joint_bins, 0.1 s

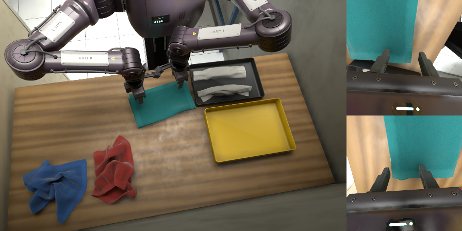R joints 99 50 -116 141 -74 -11 82, 281 -174 62, 0 0 -100, 100 10 0, 60. L joints 104 7 -113 129 -65 -3 125, 250 9 62, 0 0 -100, -99 -10 0, 60. Torso joints 704. Base. Camera 723 -164 1012, -31 11 -94, 25 97 3

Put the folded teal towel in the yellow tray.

128 128 128 128 128 128 128 139 128 129 128 128 129 128 128 139 128 128 128 128
